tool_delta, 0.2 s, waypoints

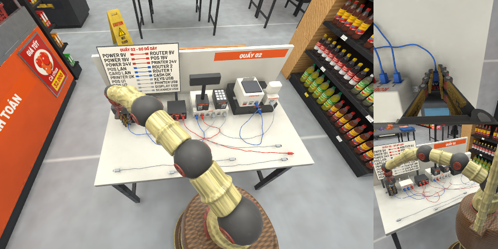R -390 887 639, 0 100 0, -99 0 -11, 15. Base. Camera 1733, 0 82 58, 100 -1 0

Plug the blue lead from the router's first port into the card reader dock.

R501500500500500500509 B501500500
